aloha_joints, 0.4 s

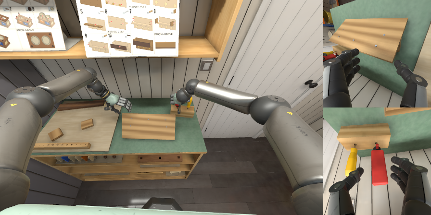R joints 77 22 -92 75 -51 -41 42, 751 -96 1058, 64 -3 -77, 4 100 0, 65, tips 0 -42 145, 23 41 147, 0 40 147, -23 41 147. L joints 83 35 -100 45 -68 36 14, 658 283 1040, 0 -51 -86, 0 86 -51, 83, tips 0 51 145, 23 -50 147, 0 -50 147, -23 -49 147. Torso joints 916. Base. Head 2 47. Camera 137 4 1642, 68 3 -73, 4 -100 0
[1.446, 0.612, -1.754, 0.788, -1.194, 0.623, 0.247, 0.66, 0.000, 0.051, 0.145, 0.023, -0.050, 0.147, 0.000, -0.050, 0.147, -0.023, -0.049, 0.147, 1.347, 0.377, -1.600, 1.307, -0.897, -0.710, 0.732, 0.52, 0.000, -0.042, 0.145, 0.023, 0.041, 0.147, 0.000, 0.040, 0.147, -0.023, 0.041, 0.147, 0.916, 0.000, 0.000, 0.000, 0.040, 0.820]

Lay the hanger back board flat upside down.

[1.446, 0.612, -1.753, 0.790, -1.194, 0.621, 0.248, 0.67, 0.000, 0.051, 0.145, 0.023, -0.049, 0.147, 0.000, -0.050, 0.146, -0.023, -0.050, 0.147, 1.349, 0.379, -1.595, 1.314, -0.910, -0.712, 0.739, 0.52, 0.000, -0.043, 0.145, 0.023, 0.041, 0.147, 0.000, 0.040, 0.147, -0.023, 0.040, 0.147, 0.916, 0.000, 0.000, 0.000, 0.038, 0.820]
